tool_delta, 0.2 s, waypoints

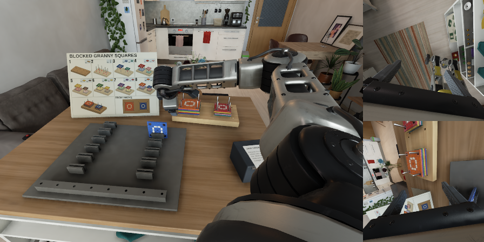R -29 317 605, 9 71 70, 4 70 -71, 90. L -397 207 -204, 0 100 0, 60 0 80, 110. Base. Head -53 34. Camera 448, 0 56 83, 100 0 0

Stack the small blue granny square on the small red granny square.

R485516489500499452500 L500500500 B500500500 E501500
